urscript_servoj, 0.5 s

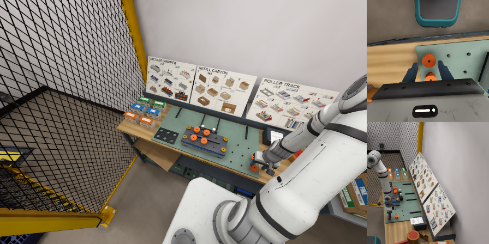R joints 15 33 137 -1 10 -20, 401 -92 853, 0 0 -100, -10 100 0, 53. Torso joints 549. Base. Camera -9 184 1573, 55 28 -79, 46 -89 0
servoj([0.2618, 0.5772, 2.3858, -0.0090, 0.1780, -0.3521])
rq_move(133)
set_torso([0.549])
set_base([0.000, 0.000, 0.0000])

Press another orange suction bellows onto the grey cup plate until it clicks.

servoj([0.2562, 0.6651, 2.3822, -0.0229, 0.0938, -0.3323])
